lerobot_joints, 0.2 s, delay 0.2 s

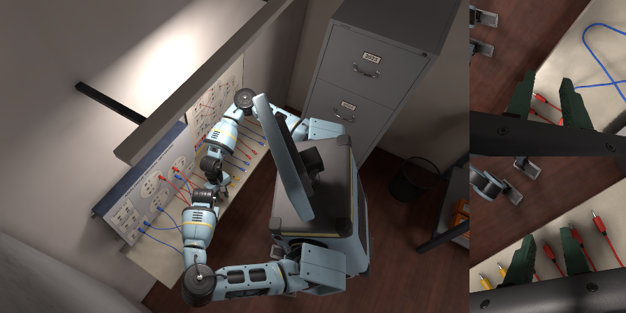R joints 123 28 -112 107 -70 62 108, 408 -63 94, -27 23 -94, 63 77 0, 30. L joints 128 25 -104 109 -85 85 -3, 444 97 156, 0 13 -99, 100 7 1, 31. Torso joints 401. Base. Camera 253 495 1346, 10 -53 -84, -98 -20 1
{"right_j1.pos": 123.2, "right_j2.pos": 28.3, "right_j3.pos": -111.8, "right_j4.pos": 106.5, "right_j5.pos": -69.6, "right_j6.pos": 62.2, "right_j7.pos": 108.2, "right_grip.pos": 28, "left_j1.pos": 128.3, "left_j2.pos": 24.7, "left_j3.pos": -104.5, "left_j4.pos": 109.1, "left_j5.pos": -84.5, "left_j6.pos": 84.9, "left_j7.pos": -3.5, "left_grip.pos": 28, "t1.pos": 400.6, "forward.pos": 0.0, "left.pos": 0.0, "turn_left.pos": 0.0}

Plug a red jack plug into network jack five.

{"right_j1.pos": 114.8, "right_j2.pos": 27.2, "right_j3.pos": -110.0, "right_j4.pos": 95.9, "right_j5.pos": -65.8, "right_j6.pos": 54.6, "right_j7.pos": 111.5, "right_grip.pos": 32, "left_j1.pos": 128.4, "left_j2.pos": 26.8, "left_j3.pos": -106.9, "left_j4.pos": 107.0, "left_j5.pos": -87.8, "left_j6.pos": 84.1, "left_j7.pos": -23.1, "left_grip.pos": 32, "t1.pos": 400.4, "forward.pos": 0.0, "left.pos": 0.0, "turn_left.pos": 0.0}
